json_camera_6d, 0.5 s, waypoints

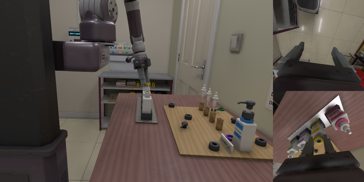R 46 -49 892, 19 97 13, 48 -20 85, 34. L -569 -233 963, -4 97 25, -100 -3 -2, 94. Base. Camera 310, 4 -97 -25
{"right": {"position": [0.046, -0.049, 0.892], "rotation": [-0.855, 0.101, 0.509, 0.484, -0.204, 0.851], "gripper": 0.034}, "left": {"position": [-0.569, -0.233, 0.963], "rotation": [0.010, 0.250, -0.968, -0.999, -0.033, -0.019], "gripper": 0.094}, "base": [0.000, 0.000, 0.000]}

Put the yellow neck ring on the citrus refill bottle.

{"right": {"position": [0.045, -0.036, 0.896], "rotation": [-0.854, 0.101, 0.510, 0.484, -0.203, 0.851], "gripper": 0.028}, "left": {"position": [-0.569, -0.233, 0.963], "rotation": [0.010, 0.250, -0.968, -0.999, -0.034, -0.019], "gripper": 0.094}, "base": [0.000, 0.000, 0.000]}
